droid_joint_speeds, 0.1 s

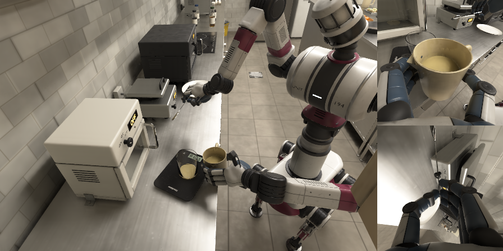R joints 160 -1 -4 120 101 49 -56, 510 -444 145, 17 -79 -59, 40 -49 77, 0, tips 0 -10 144, 23 6 146, 0 6 147, -23 6 147. L joints 80 21 110 70 -55 -49 31, 663 -85 95, 6 -94 -35, -100 -8 5, 76, tips 0 49 145, 23 -43 146, 0 -44 146, -23 -45 147. Torso joints 180. Camera 1036 310 718, -44 -64 -63, -79 60 -6

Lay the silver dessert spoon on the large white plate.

[-0.16, 0.08, -0.14, 0.00, 0.63, 0.47, 0.24, 1.00, 0.000, 0.000, 0.000, 0.000, 0.000, 0.000, 0.000, 0.000, 0.000, 0.000, 0.000, 0.000, -0.23, 0.06, -0.02, 0.60, -0.17, 0.47, 0.15, 0.52, 0.000, 0.000, 0.000, 0.000, 0.000, 0.000, 0.000, 0.000, 0.000, 0.000, 0.000, 0.000, 0.006]
